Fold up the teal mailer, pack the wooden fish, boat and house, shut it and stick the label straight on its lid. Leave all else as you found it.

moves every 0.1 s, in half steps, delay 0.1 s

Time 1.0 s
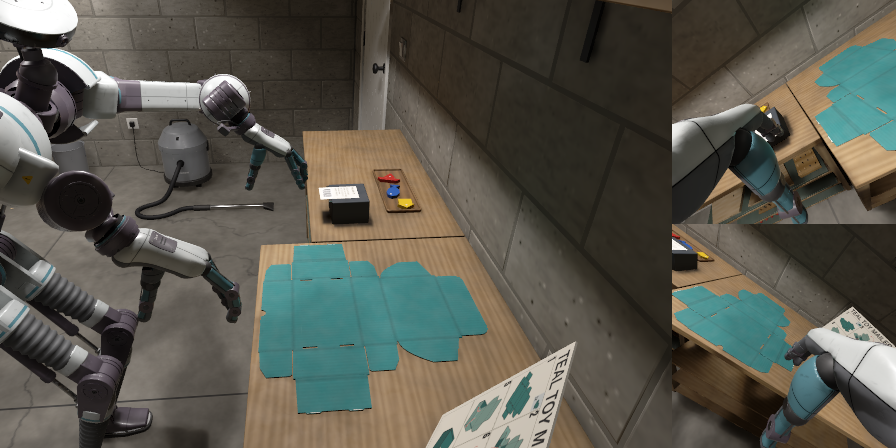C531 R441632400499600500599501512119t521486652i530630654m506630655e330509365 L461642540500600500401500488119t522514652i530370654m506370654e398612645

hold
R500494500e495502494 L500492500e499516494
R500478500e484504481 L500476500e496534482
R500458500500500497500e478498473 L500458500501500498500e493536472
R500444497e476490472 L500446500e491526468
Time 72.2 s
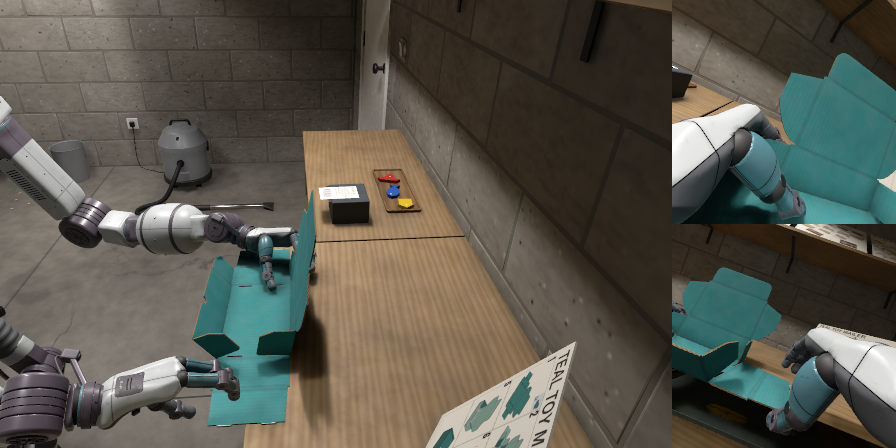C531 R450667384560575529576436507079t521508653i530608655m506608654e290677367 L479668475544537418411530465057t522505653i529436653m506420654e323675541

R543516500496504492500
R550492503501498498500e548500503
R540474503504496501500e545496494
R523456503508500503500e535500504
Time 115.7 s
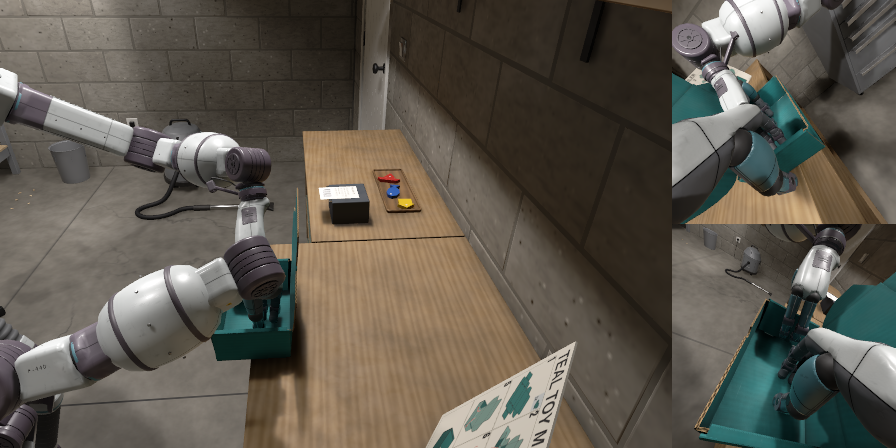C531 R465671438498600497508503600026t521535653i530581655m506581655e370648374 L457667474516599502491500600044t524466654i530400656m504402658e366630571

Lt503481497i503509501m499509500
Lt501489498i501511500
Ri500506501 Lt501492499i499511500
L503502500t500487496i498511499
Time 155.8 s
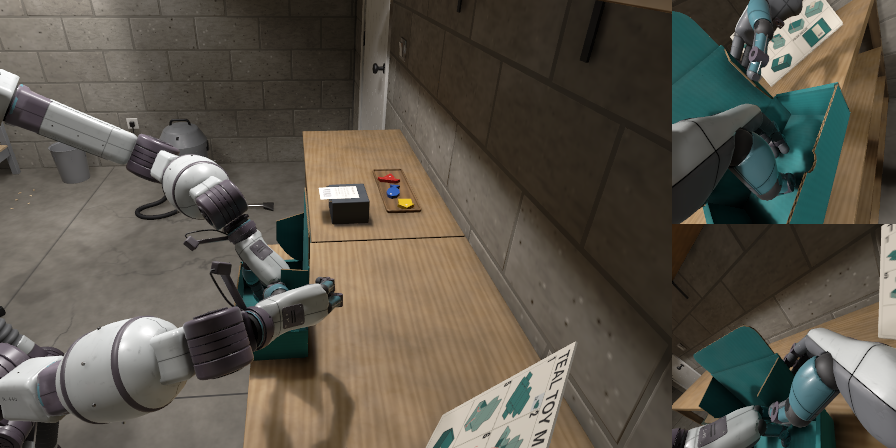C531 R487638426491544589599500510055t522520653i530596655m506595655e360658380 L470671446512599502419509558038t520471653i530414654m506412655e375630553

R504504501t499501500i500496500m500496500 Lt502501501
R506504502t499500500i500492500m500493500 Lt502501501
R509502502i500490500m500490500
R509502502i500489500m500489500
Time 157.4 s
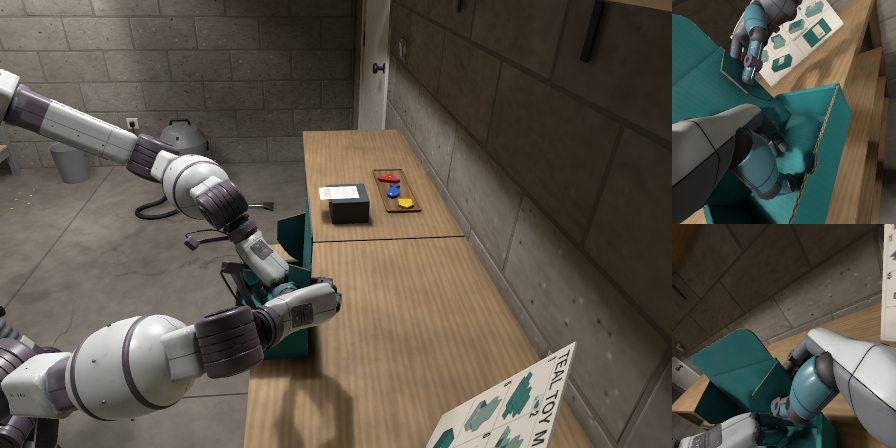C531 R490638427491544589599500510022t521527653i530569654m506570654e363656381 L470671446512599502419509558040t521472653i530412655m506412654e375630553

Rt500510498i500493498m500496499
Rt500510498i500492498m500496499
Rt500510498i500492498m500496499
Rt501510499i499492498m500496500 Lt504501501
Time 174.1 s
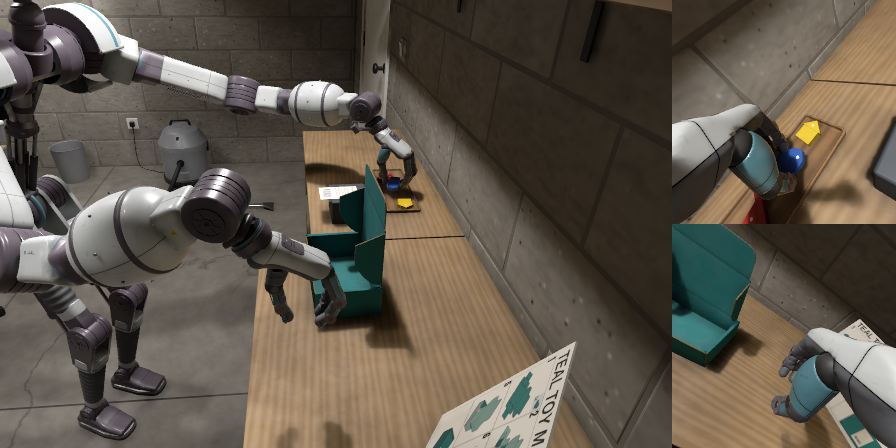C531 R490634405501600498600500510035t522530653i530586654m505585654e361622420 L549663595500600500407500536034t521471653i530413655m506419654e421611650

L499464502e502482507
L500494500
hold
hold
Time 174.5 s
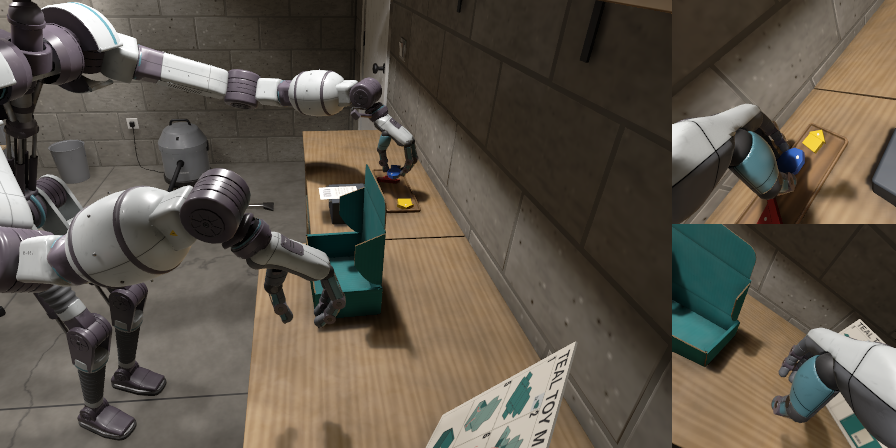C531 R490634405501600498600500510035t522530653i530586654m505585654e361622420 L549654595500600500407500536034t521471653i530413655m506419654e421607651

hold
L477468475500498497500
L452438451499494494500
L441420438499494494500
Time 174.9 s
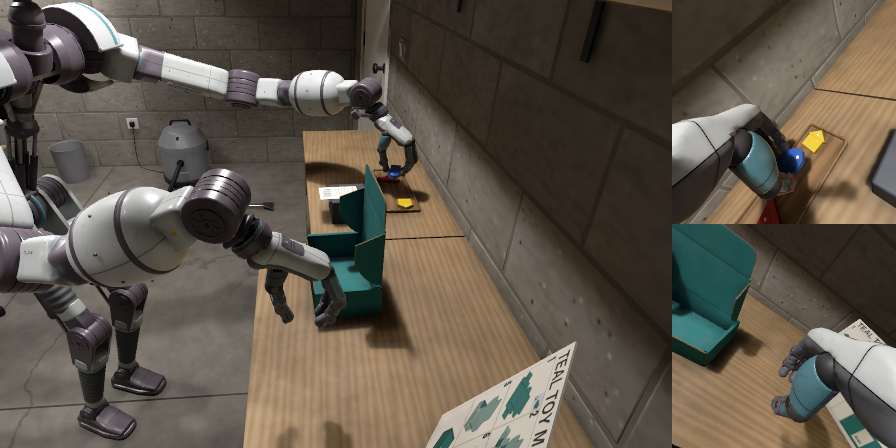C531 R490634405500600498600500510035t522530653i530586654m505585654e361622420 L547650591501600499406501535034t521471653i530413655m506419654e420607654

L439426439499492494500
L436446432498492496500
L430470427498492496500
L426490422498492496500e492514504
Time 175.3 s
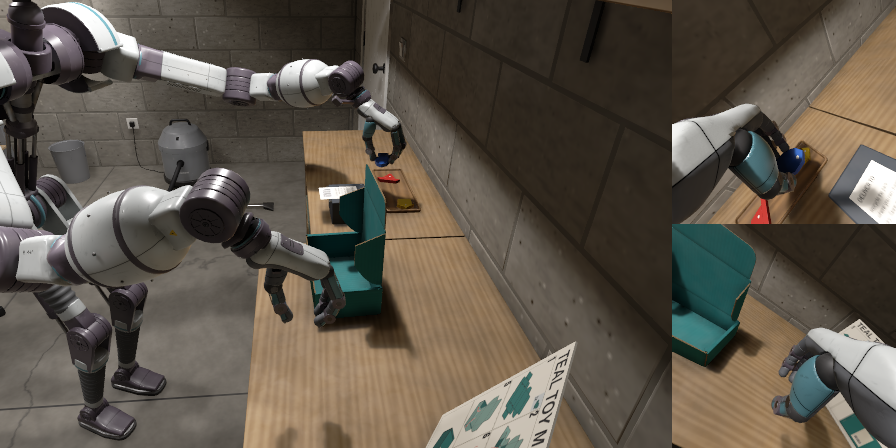C531 R490634405501600498600500510035t522530653i530586654m505585654e361622420 L536637580505600499405505530034t521471653i530413655m506419654e418607657

L423496416499492494500e494518498
L421500415499490494500e497522488
L421504415499490494500e499526479
L423500416498490493500e501526473
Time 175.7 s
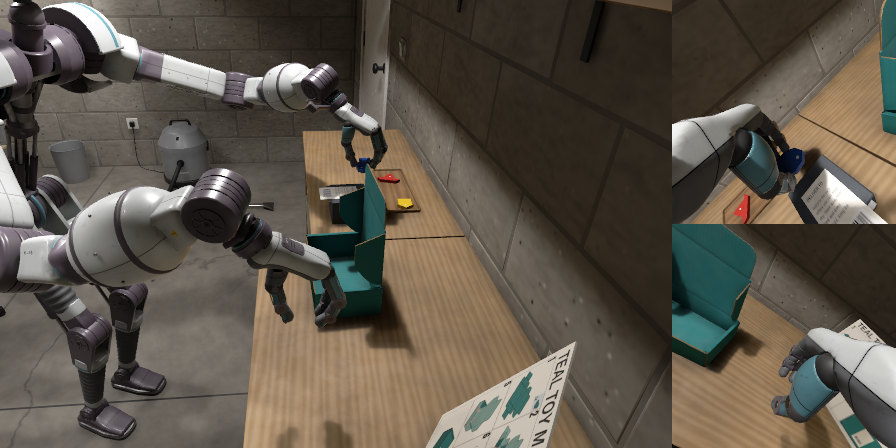C531 R490634405501600498600500510035t522530653i530586654m505585654e361622420 L518636561511599498403511523034t521471653i530413655m506419654e417612656

L423500416499492494500e503526467
L421504415499492494500e506528459
L423502416499490494500e508528453
L423504416499490494500e508528446
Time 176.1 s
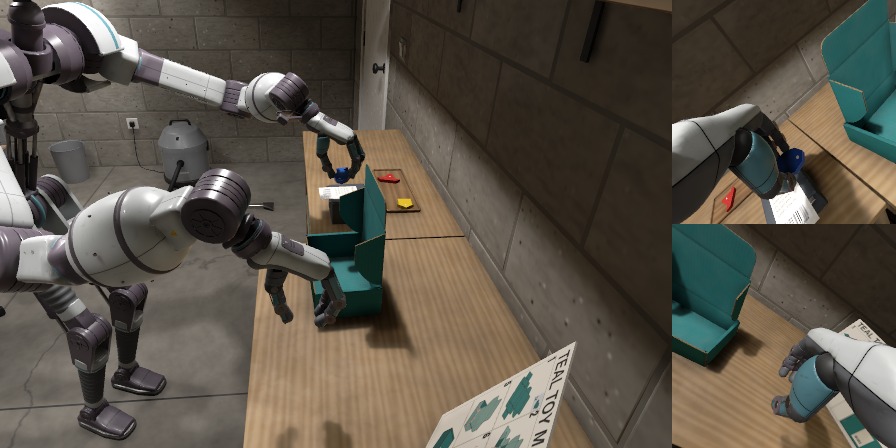C531 R490634405501600498600500510035t522530653i530586654m505585654e361622420 L504636545516599498403516517034t521471653i530413655m506419654e417617651

L423504416500490493500e510528440
L423510416500490493500e507530435
L426520416499490494500e504534428
L441520413499488494500e507530415
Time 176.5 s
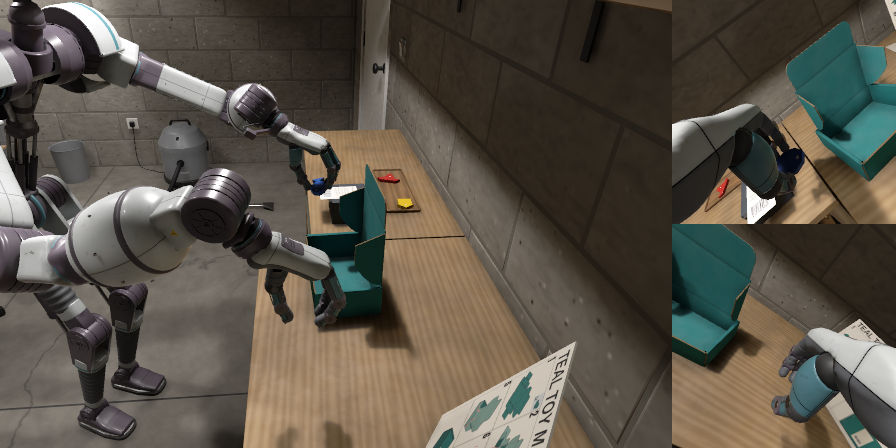C531 R490634405500600498600500510035t522530653i530586654m505585654e361622420 L486637526522598498403522508034t521471653i530413655m506419654e419625635

L457520407500484497500e510524397
L486514399500476500500e515514371
L512506391502470501500e517500352
L526508387500468503500e512490341
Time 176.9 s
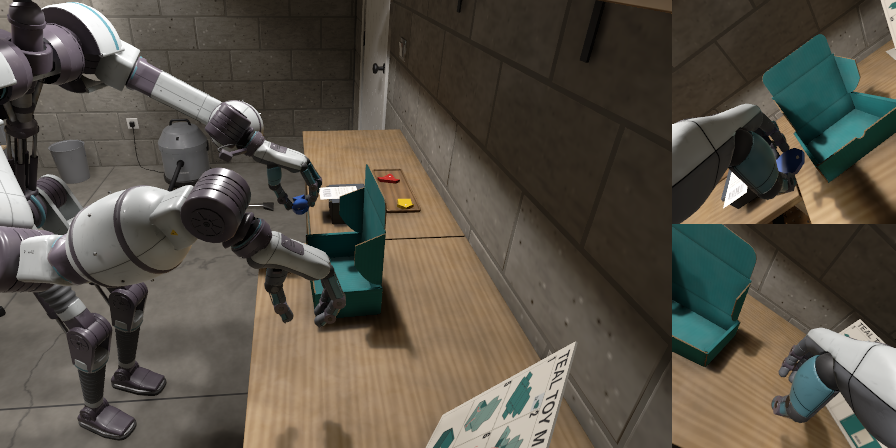C531 R490634405501600498600500510035t522530653i530586654m505585654e361622420 L479640506523597500403523494034t521471653i530413655m506419654e422628610

L529506386500468503500e504480342
L527506388502466501500e497474342
L528504391500466500500e489466346
L530510400497468500500e483460360
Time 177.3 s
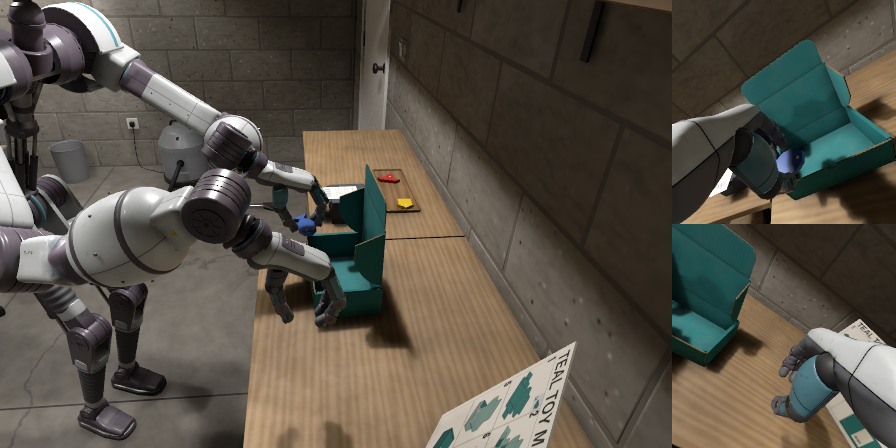C531 R490634405501600498600500510035t522530653i530586654m505585654e361622420 L484641486520598506406521474034t521471653i530413655m506419654e422625585

L538512413493468500500e491440383
L549522439487468498500e500436417
L559530465481468496500e504442445
L564540481477474497500e505454466
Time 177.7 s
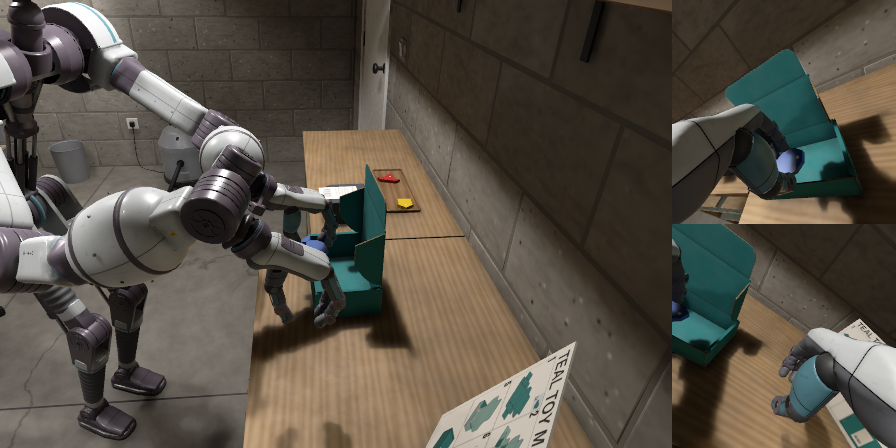C531 R490635404501600498600500510035t522530653i530586654m505585654e361622420 L493645467518598505416518449034t521471653i530413655m506419654e420611557

L561550486478482503500e505460476
L553562493480490507500t500487498m501503500e507470488
L544566495484498508500e508478496
L528562499488500506500e506488502
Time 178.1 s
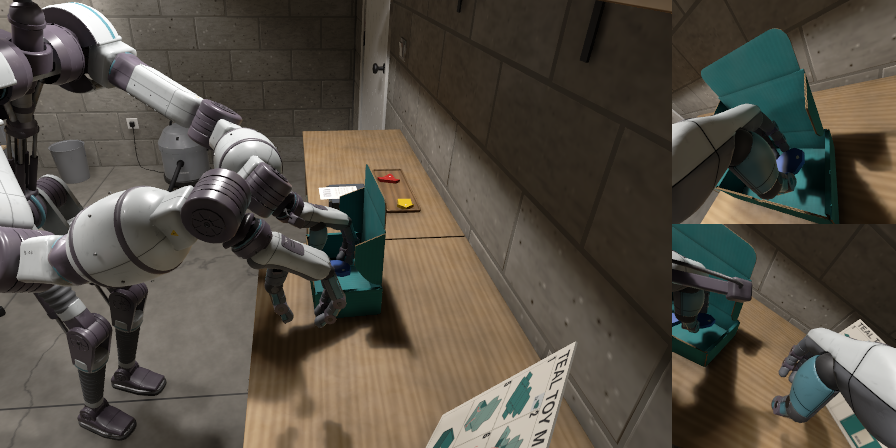C531 R490634405501600498600500510035t522530653i530586654m505585654e361622420 L503655463516599495423510437035t521471653i530413655m506419654e421604553

L516554499492500504500e502492501
L507552500493500502500e500498500
L506548499495502504500e498498499
L504532501
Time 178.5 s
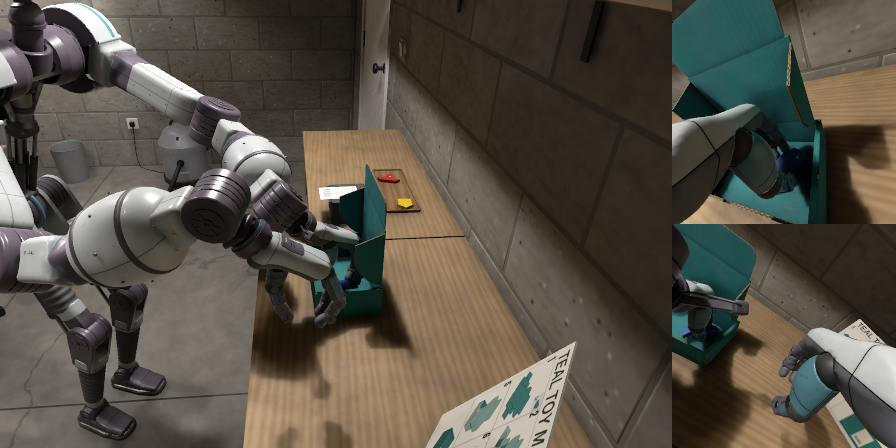C531 R490634405501600498600500510035t522530653i530586654m505585654e361622420 L507667462513599489422503437035t520471653i530413655m506418655e421602551

L502510501497500500500
hold
hold
Lt501490498i499507499m500503499
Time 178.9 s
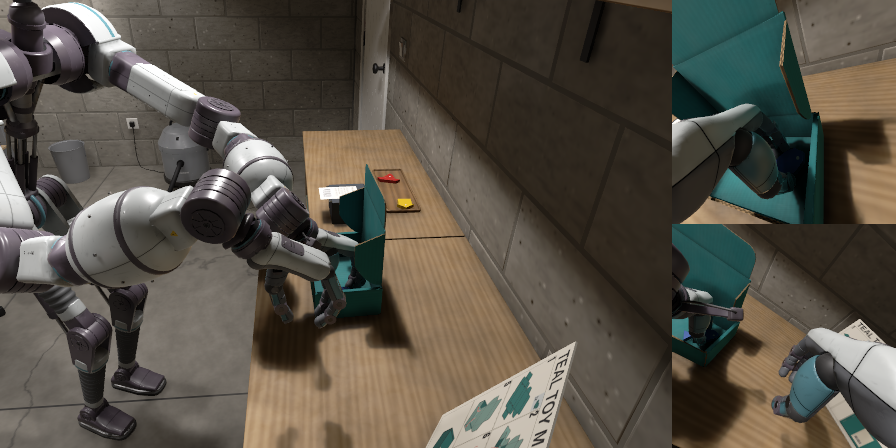C531 R490634405501600498600500510035t522530653i530586654m505585654e361622420 L507671462512598487422501437035t520471653i530413655m506418655e421603552

Lt500497500i500502500m500501500
Lt500501500i500499500m500499500
hold
Li500499500m500499500
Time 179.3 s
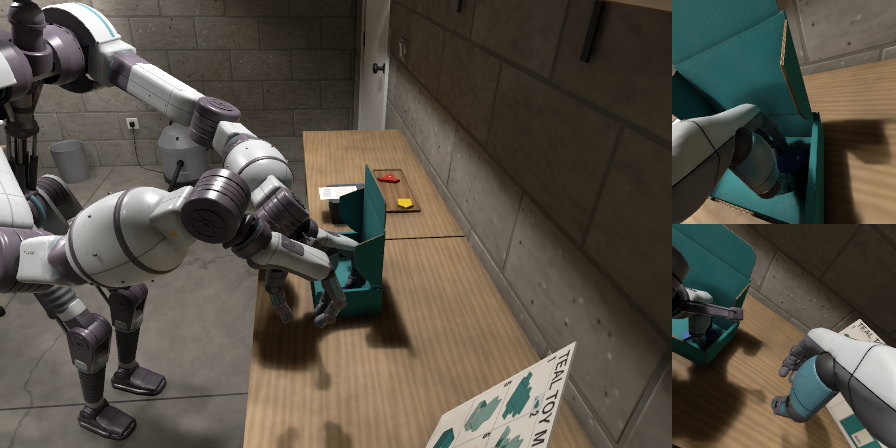C531 R490634405501600498600500510035t522530653i530586654m505585654e361622420 L507671462512598487422501437037t520473654i530412655m506417655e421603552

Lt500501500i500499500m500499500
Lt500503500i500497500m500497500
Lt501506500i500494500m500492500
Lt501508500i500491500m500488500
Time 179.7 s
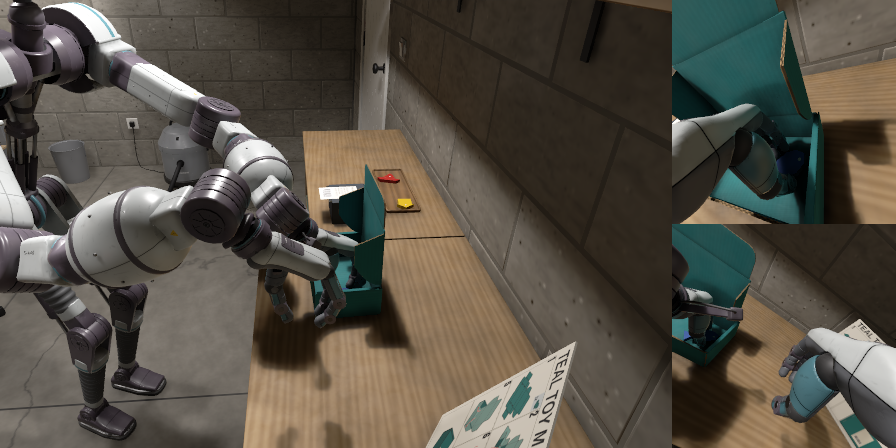C531 R490634405501600498600500510035t522530653i530586654m505585654e361622420 L507671462512598487422501437042t520475654i530409655m506415655e421603552

Lm500490500
Lt501503500i500497500
Li500501500
hold
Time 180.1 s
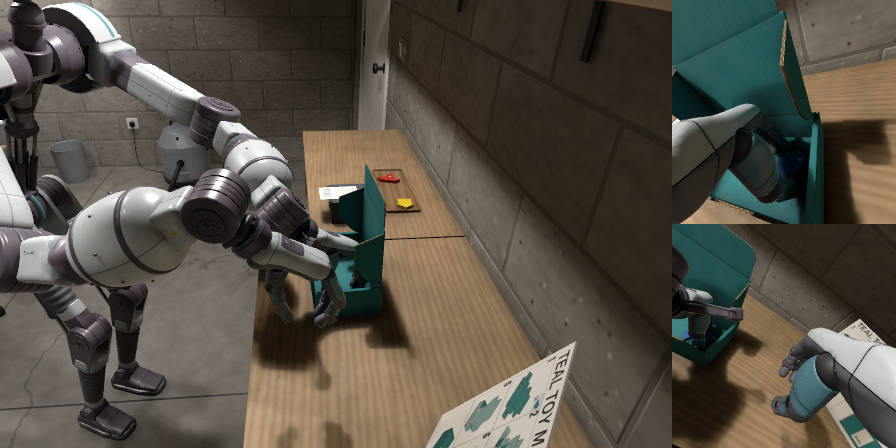C531 R490634405501600498600500510035t522530653i530586654m505585654e361622420 L507671462512598487422501437058t521481654i530403655m506403655e421603552

hold
L500498500
L500488500501500498500
L499476502e513476502
L498460503504500498500e517462508
L495444504504500498500e517462510
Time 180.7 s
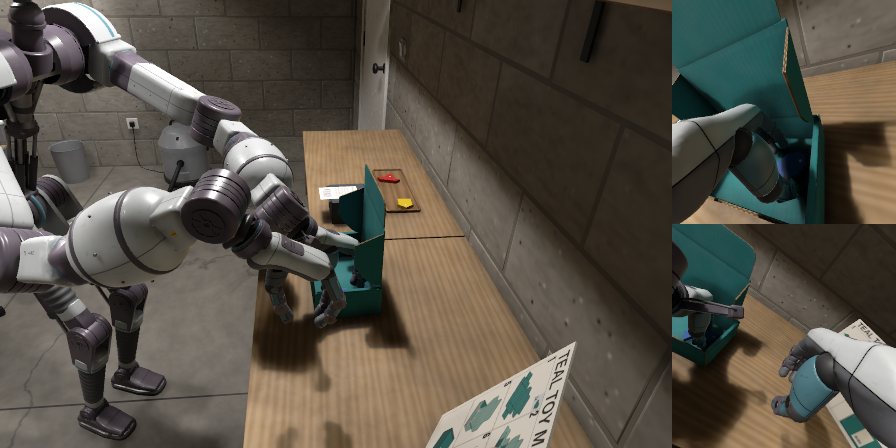C531 R490634405501600498600500510035t522530653i530586654m505585654e361622420 L507667463513598488422503437058t521481654i530403655m506403655e423599553

L482436504508500496500e516470512
L470428503512500494500e515468514
L455430506516506492500
L445434513520512493500
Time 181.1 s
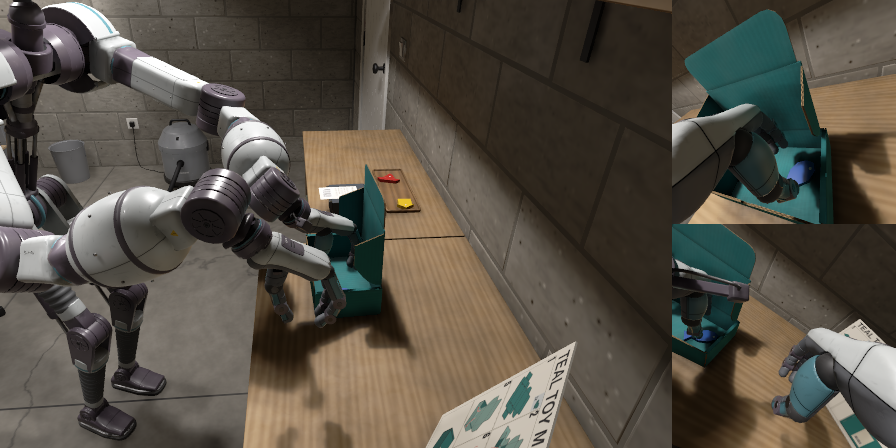C531 R490634405501600498600500510035t522530653i530586654m505585654e361622420 L504656464517598493422509438058t521481654i530403655m506403655e426594556

L439450521522522497500
L441462528523528503500
L449476547519532504500e531480579
L456482567513532502500e534482604
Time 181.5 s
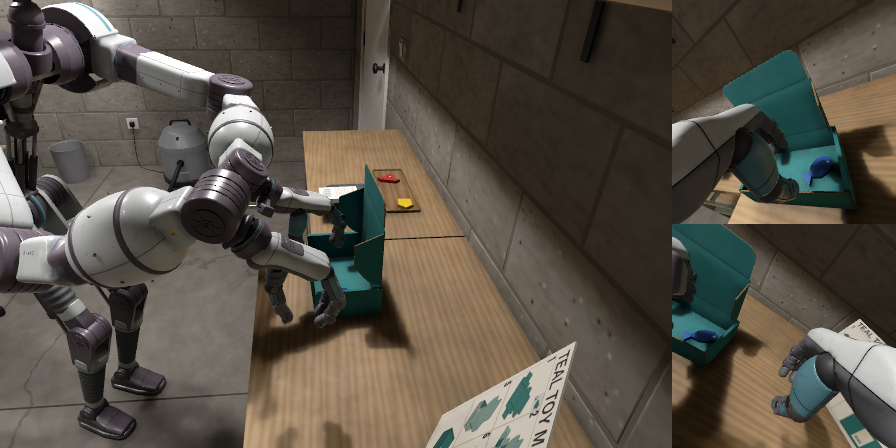C531 R490634405501600498600500510035t522530653i530586654m505585654e361622420 L491644469520598506414521454058t522481654i530403655m506403655e432589569

L466488592506532502500e534488634
L470494605502532501500e526492651
L474496613502532501500e517492656
L473494612502534501500e507488656
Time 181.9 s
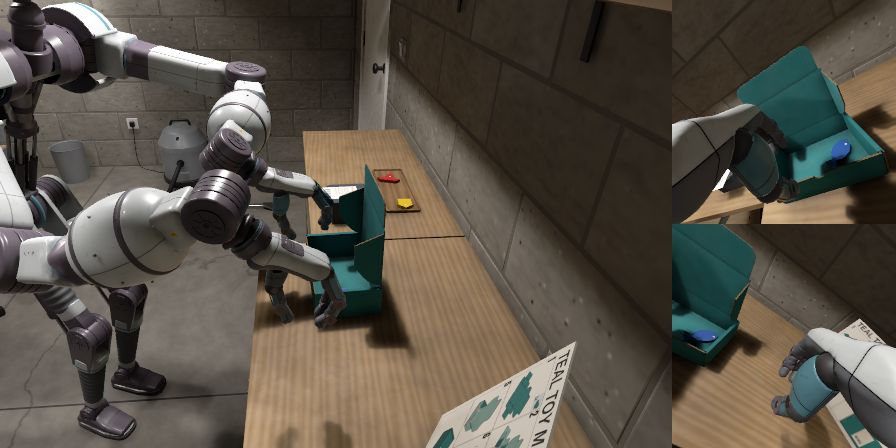C531 R490634405501600498600500510035t522530653i530586654m505585654e361622420 L484641488523597505406523476058t522481654i530403655m506403655e438586599

L474496611502534501500e497488656
L477494610500530500500e487486653
L491492608499518502500e480484636
L509488604e477484613
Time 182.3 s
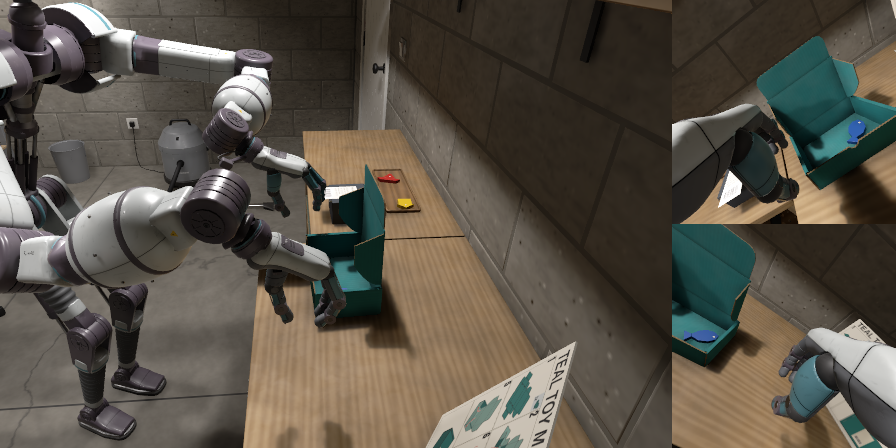C531 R490634405501600498600500510035t522530653i530586654m505585654e361622420 L479640511525597500403525498058t522481654i530403655m506403655e435583630

L532484600498488506500e479486584
L548482596497474508500e483490562
L557486593497468508500e485492549
L557494593497468508500e485494544
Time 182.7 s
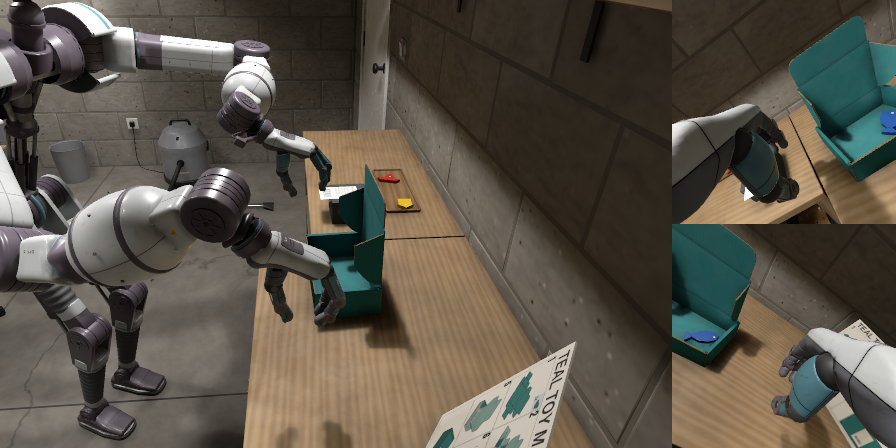C531 R490634405501600498600499510035t522530653i530586654m505585654e361622420 L484637529522598500403522490058t522481654i530403655m506403655e432581642

L558496596496466505500e485494539
L556496598496466505500e485496536
L555500597498466506500e487498533
L557498593498468506500e487496530
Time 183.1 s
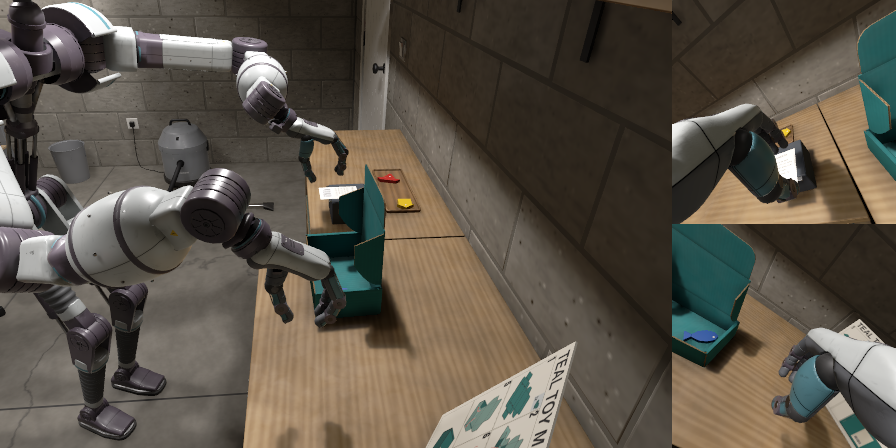C531 R490634405501600498600500510035t522530653i530586654m505585654e361622420 L497636552516599502408516464058t522481654i530403655m506403655e428580653

L559500595498468506500e488496526
L558498596496468505500e489496524
L556500598498466503500e490496520
L555500597498466503500e494498515
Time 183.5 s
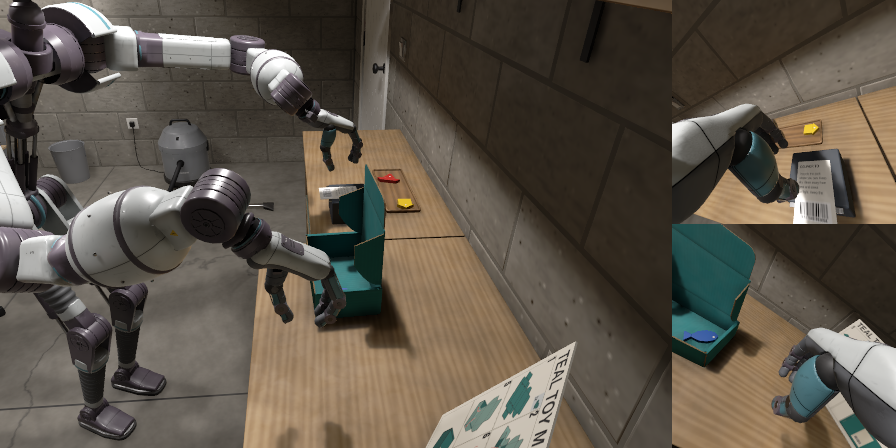C531 R490634405501600498600500510035t522530653i530586654m505585654e361622420 L509636572511599503419511443058t522481654i530403655m506403655e426580658

L556496595496468505500e494496511
L556500595498468506500e497498508
L558498596498468506500e499496502
L556502595496468505500e502498497
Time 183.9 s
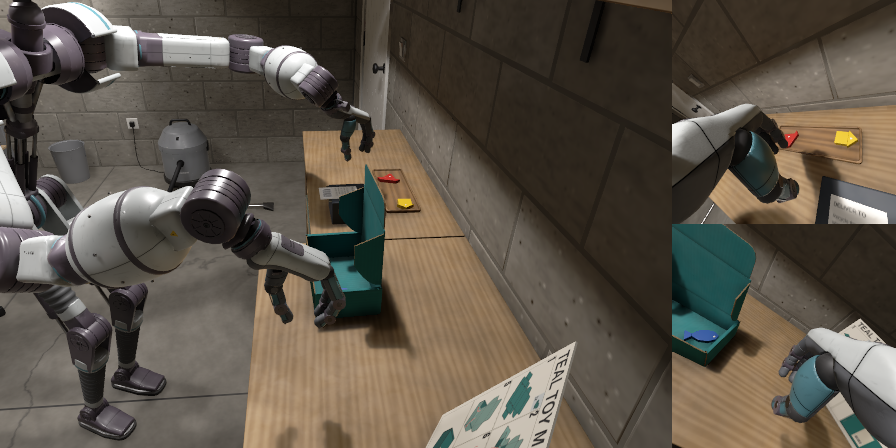C531 R490634405501600498600499510035t522530653i530586654m505585654e361622420 L521636592506600502434506425058t522481654i530403655m506403655e425579660

L556510595498468503500e503500492
L554524591499468504500e506506485
L554534588499470504500e507510480
L550538583498472503500e511512476
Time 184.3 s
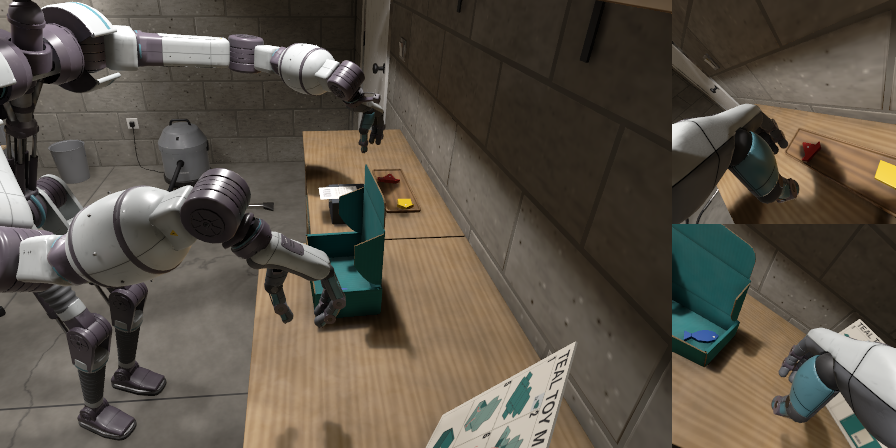C531 R490634405501600498600500510035t522530653i530586654m505585654e361622420 L532639612501600501453501412058t522481654i530403655m506403655e426580657

L537530561499480502500
L520518533500488500500
L506506512
hold
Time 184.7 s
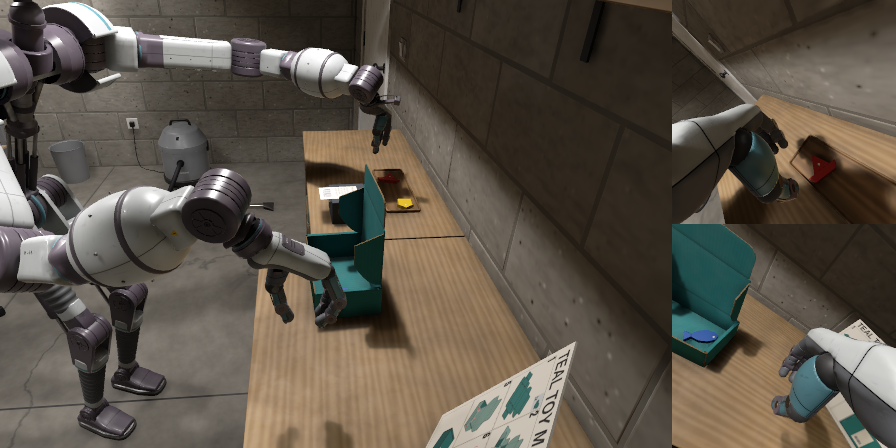C531 R490634405501600498600500510035t522530653i530586654m505585654e361622420 L539645623499600499465499406057t522481654i530403655m506403655e427581654

hold
hold
L501502498
hold
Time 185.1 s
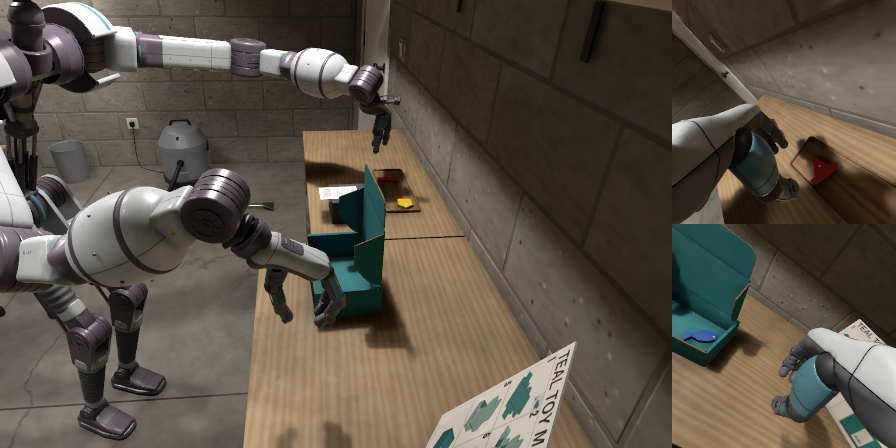C531 R490634405501600498600500510035t522530653i530586654m505585654e361622420 L538644623500600500465500406057t522481654i530403655m506403655e427581654

L501500498
L501500498
hold
hold
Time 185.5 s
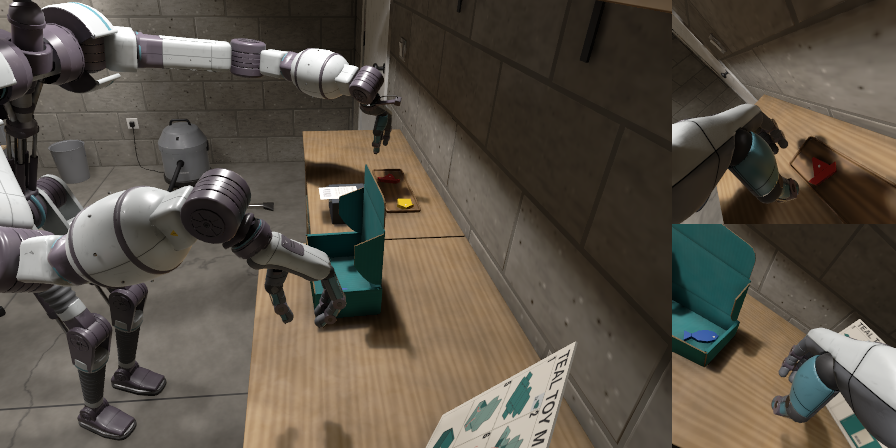C531 R490634405501600498600500510035t522530653i530586654m505585654e361622420 L539644623500600500465500406057t522481654i530403655m506403655e428581654

hold
L515532496500498500500t500501500i500498500m499498500
L529562495500496500500
L536582492
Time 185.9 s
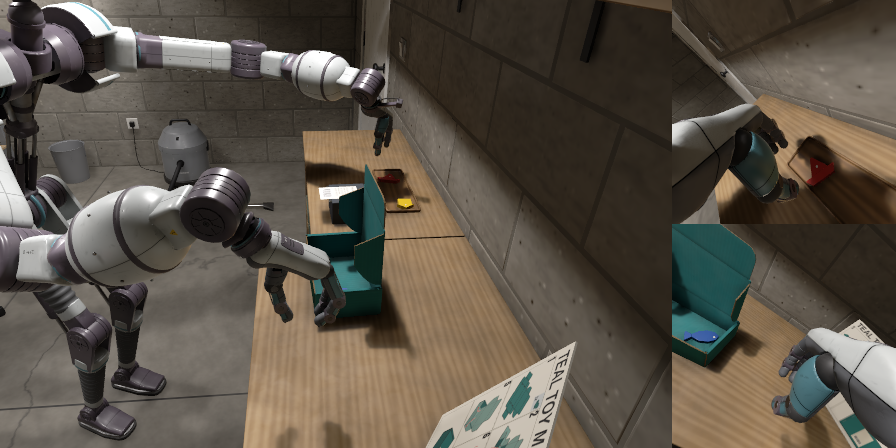C531 R490634405501600498600500510035t522530653i530586654m505585654e361622420 L541651622499600499466499406059t521482654i530402655m506402655e429584649

L538576493501496498500
L529568495e514524445
L518556496
L508544499
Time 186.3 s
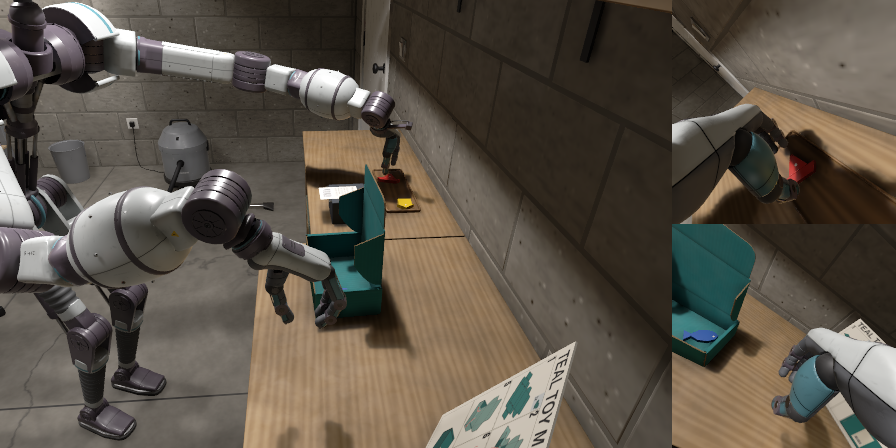C531 R490634405501600498600500510035t522530653i530586654m505585654e361622420 L548665621499600500468499405060t521482654i530402655m505402655e432590637

L504536501
L503532500
L502530501
L499520502
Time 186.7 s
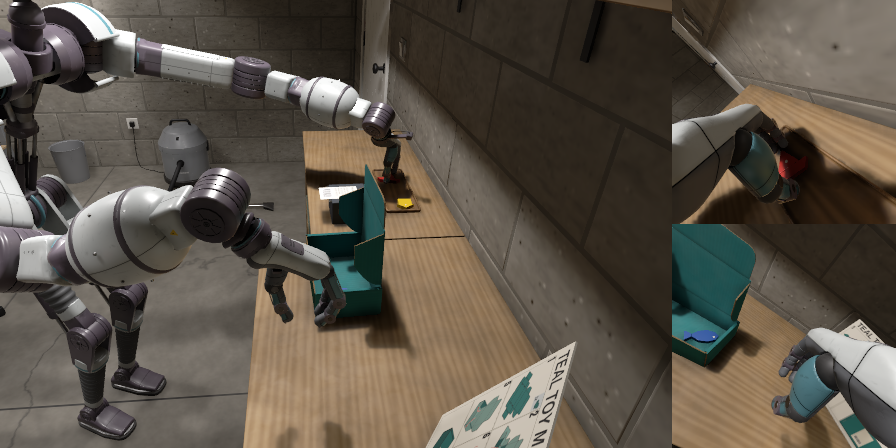C531 R490634405501600498600500510035t522530653i530586654m505585654e361622420 L548672621500600500468500405060t521482654i530402655m505402655e432593634

hold
Lm501500500
L500508500
Lt500498500i499502500m500502500
Lt500495500i499506500m500505500
hold
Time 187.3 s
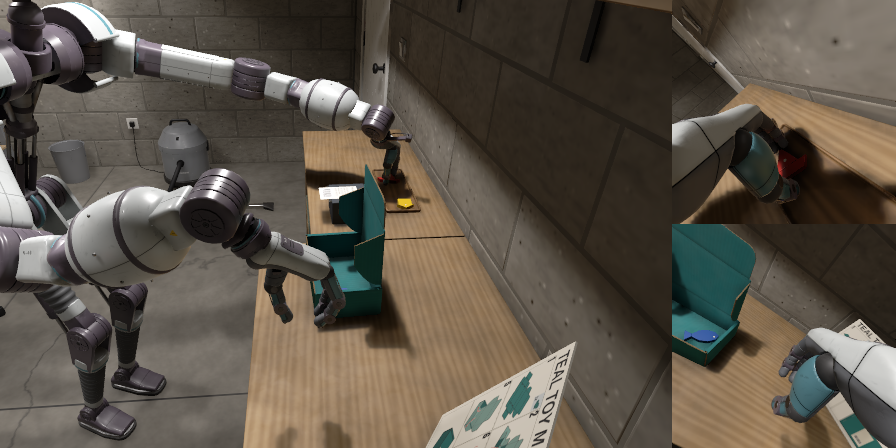C531 R490634405501600498600500510035t522530653i530586654m505585654e361622420 L548672621500600500468500405060t522482654i530402655m506402655e432594634

Lt500495500i500506500m500505500
Lt500495500i500506500m500505500
Lt500495500i500507500m500505500
Lt500495500i500507500m500505500
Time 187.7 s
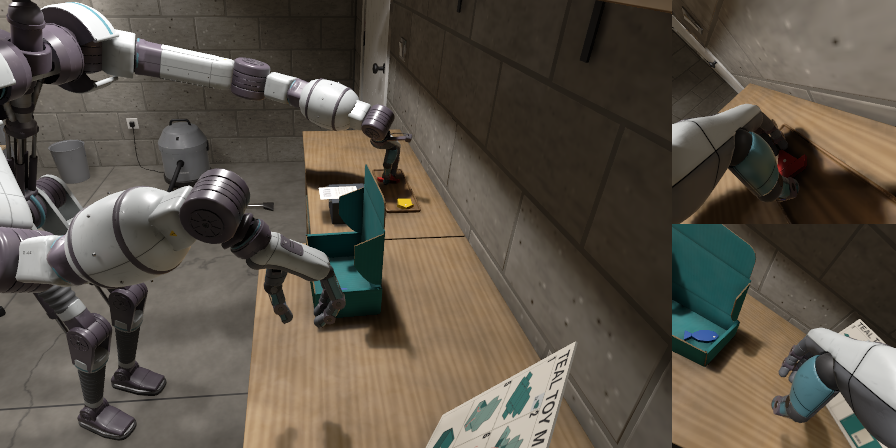C531 R490634405501600498600500510035t522530653i530586654m505585654e361622420 L548672621501600500468500405052t522480654i530406655m506409655e432594635

Lt500494500i500508500m500505500
Lt500494499i500508499m500505500
Lt500499499i500504499m500506500
Lm500506499
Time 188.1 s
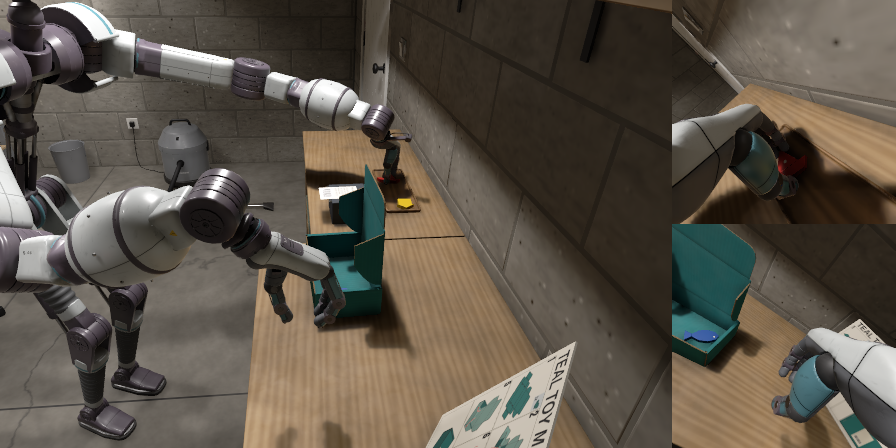C531 R490634405501600498600500510035t522530653i530586654m505585654e361622420 L548672621501600500468500405044t522477654i530410656m506414655e432594635

Lm500506499
Lm500506500
Li500501500m500506500
Lm500506500
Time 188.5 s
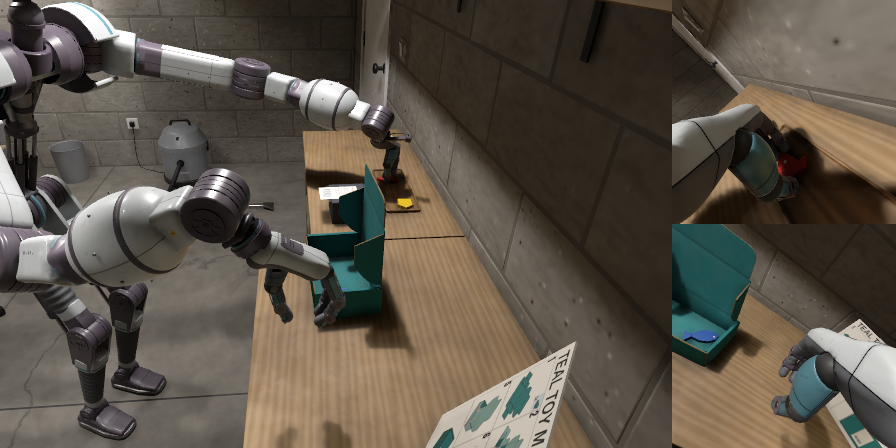C531 R490634405501600498600500510035t522530653i530586654m505585654e361622420 L548672622501600500468500405042t522478653i530412655m505420655e432594635

Lm500507499
hold
Lm501507499
hold
Lm501506500
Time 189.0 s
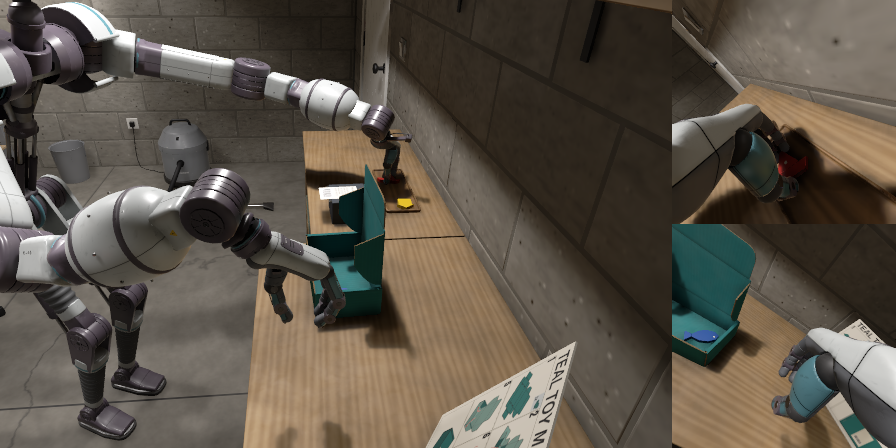C531 R490634405501600498600500510035t522530653i530586654m505585654e361622420 L548672622500600500468500405041t522479653i530412655m506424655e432594635

Lm500507499
hold
Lm500507499
Lm501507499
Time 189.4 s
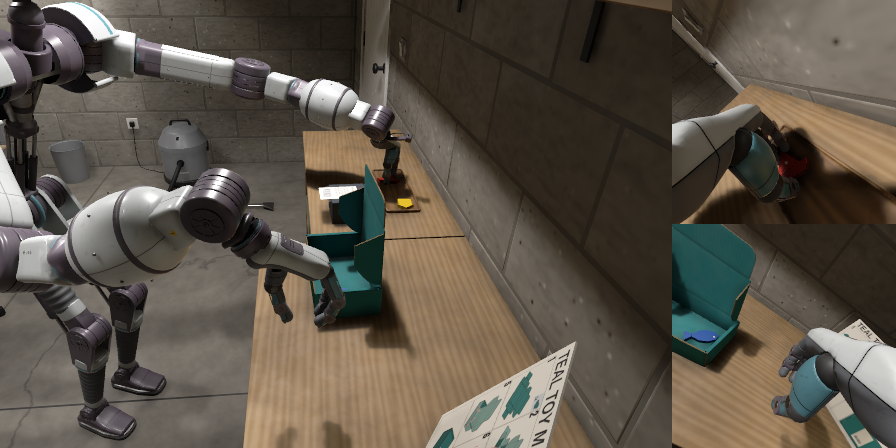C531 R490634405501600498600500510035t522530653i530586654m505585654e361622420 L548672622500600500468501405040t522480653i530412655m505427655e432594634

Lm501507499
Lm501507499
Lt499493499i500504499m500503498
Lt499488499i500506499m500503498
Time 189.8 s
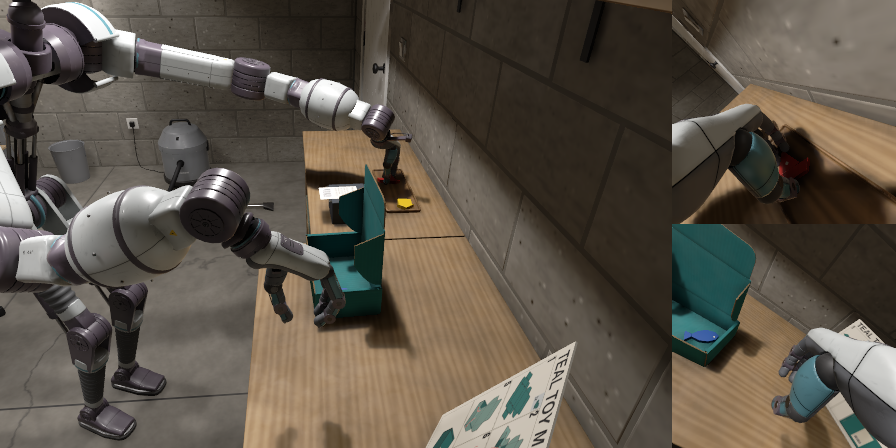C531 R490634405501600498600500510035t522530653i530586654m505585654e361622420 L548672622500600500468500405039t522481653i530411655m506430655e432594634

Lt500483498i500510498m500504498
hold
L501506498i499510498
L501494498i499508498
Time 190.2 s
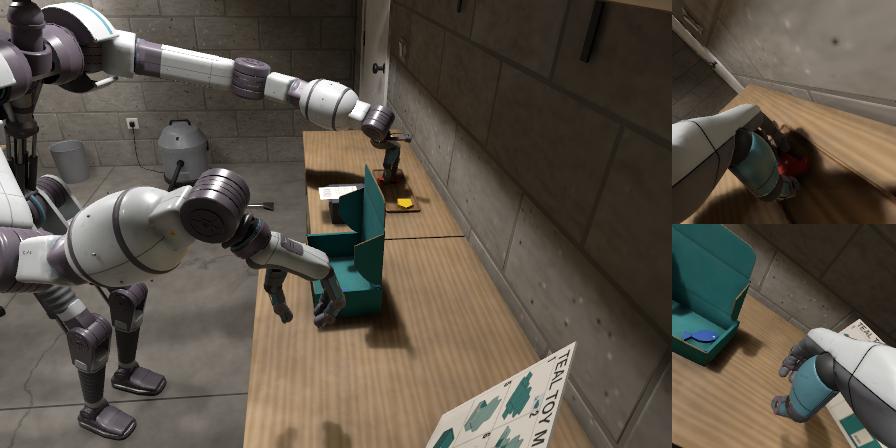C531 R490634405501600498600500510035t522530653i530586654m505585654e361622420 L548672621500600500468500405036t523478653i531413655m505429655e432594634

L500480497
L500462500t499488499i499506499
L499446502500498500500t499490499i499505499
L499430502e502464517
